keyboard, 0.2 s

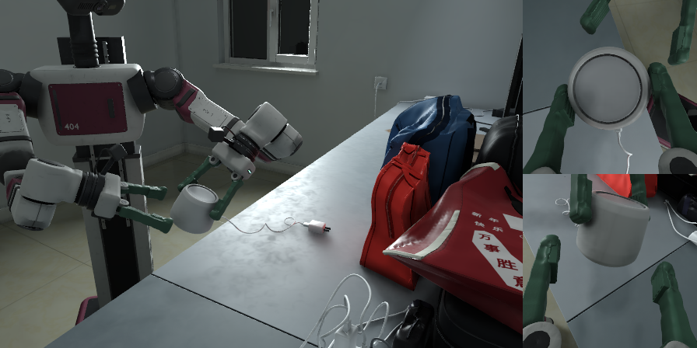R -192 348 702, 85 42 33, 29 14 -95, 100. L -120 341 726, -62 67 -41, -74 -33 58, 79. Camera 1291, 0 36 93, 100 -1 0

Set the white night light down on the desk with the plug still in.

R> a14 r7 s6 L> d6 f11 w9 i1 q3 l2 x9
